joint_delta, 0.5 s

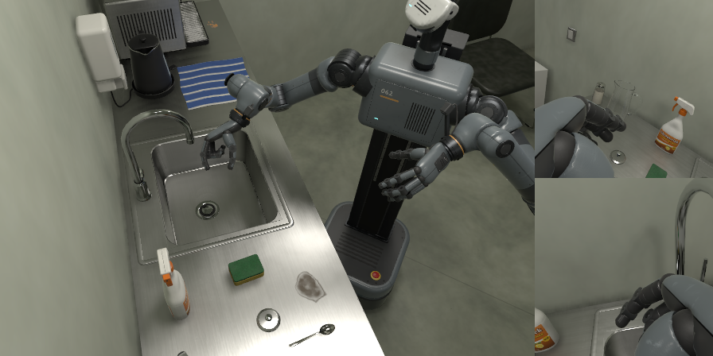R joints 1 46 33 120 -142 85 -101, 540 -420 1151, 62 34 -71, 41 -91 -8, 31, tips 17 13 123, 26 79 125, 6 44 75, -13 40 67. L joints 40 57 -3 131 -109 75 -93, 452 37 1287, 12 -80 -59, -99 -14 -2, 96, tips 17 13 122, 29 -106 124, 6 -107 125, -18 -107 121. Torso joints 714. Camera 1204 79 2092, -56 -29 -77, -46 89 1

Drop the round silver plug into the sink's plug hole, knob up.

R665505298383470469452501t500501500i500500500m500500500r500500500 L500500500499501500499500 T499
